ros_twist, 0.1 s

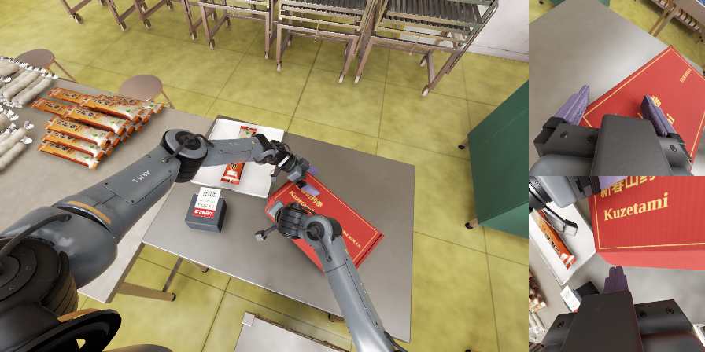R 456 215 921, 25 41 -88, 3 -91 -41, 0. L 659 204 884, 36 -71 -61, -79 -58 20, 94. Base. Head 43 60. Camera 209 46 1670, 37 35 -86, 68 -73 0

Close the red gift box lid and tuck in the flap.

right_twist: {linear: {x: -0.001, y: -0.060, z: 0.047}, angular: {x: 0.00, y: 0.00, z: 0.00}}
right_gripper: {position: 0.005}
left_twist: {linear: {x: 0.010, y: -0.002, z: -0.004}, angular: {x: 0.02, y: -0.05, z: -0.01}}
left_gripper: {position: 0.094}
cmd_vel: {linear: {x: 0.000, y: 0.000}, angular: {z: 0.00}}
head: {pan: 0.00, tilt: 0.00}
